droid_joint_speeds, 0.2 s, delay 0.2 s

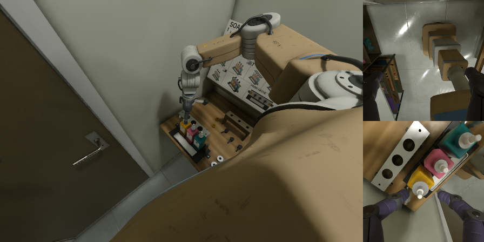R joints 86 47 -109 100 -68 -6 14, 365 -334 1032, 0 1 -100, -63 78 1, 44, tips 0 -31 146, 0 30 146. L joints 143 20 -122 96 -84 57 -119, 332 230 1363, -18 0 -98, 0 -100 0, 126, tips 0 75 146, 0 -74 147. Torso joints 723. Base. Head -40 55. Camera 72 -47 1581, 44 -37 -82, -64 -77 0

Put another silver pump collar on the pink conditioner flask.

[-0.16, 0.43, -0.04, 0.98, -0.04, -0.49, 0.42, 0.65, 0.000, 0.000, 0.000, 0.000, 0.000, 0.000, 0.00, 0.00, -0.01, -0.01, 0.00, 0.00, -0.01, 0.00, 0.000, 0.000, 0.000, 0.000, 0.000, 0.000, 0.000, 0.000, 0.000, 0.00, 0.00, 0.00]
